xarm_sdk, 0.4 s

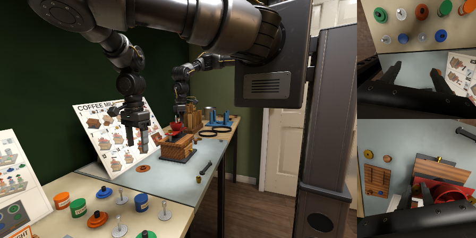R 500 -52 1009, 0 0 -100, -60 80 0, 23. L 408 350 1032, 0 0 -100, 99 -11 0, 76. Base. Camera -33 698 1227, 58 -79 -19, -81 -59 -4
right.set_servo_cartesian([500.0, -52.0, 1009.1, -179.8, 0.0, -143.0])
right.set_gripper_position(181)
left.set_servo_cartesian([408.3, 350.2, 1031.5, 180.0, 0.2, 83.9])
left.set_gripper_position(590)
base.move(0.0, 0.0, 0.0)

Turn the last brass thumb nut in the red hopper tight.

right.set_servo_cartesian([500.3, -51.9, 1008.9, -179.8, 0.0, -143.0])
right.set_gripper_position(258)
left.set_servo_cartesian([408.3, 350.4, 1031.2, 180.0, 0.2, 83.9])
